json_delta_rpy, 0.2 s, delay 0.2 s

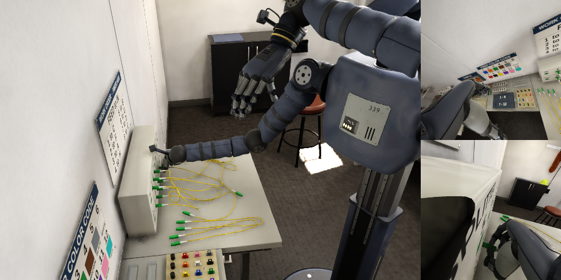R 465 -667 941, 31 -32 -90, -55 -83 10, 0, tips 18 36 106, 18 56 109, 7 45 63, -10 43 56, -22 42 51. L 431 -84 1472, 0 0 -100, -100 0 0, 96, tips 15 12 123, 21 -106 124, 4 -106 125, -13 -107 122, -28 -104 102. Base. Camera 863 419 1787, -44 -73 -53, -84 54 -5

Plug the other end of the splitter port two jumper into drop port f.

{"right": {"position": {"x": -0.5, "y": 0.3, "z": 0.1}, "rotation": {"roll": 0.6, "pitch": -0.5, "yaw": -0.2}}}
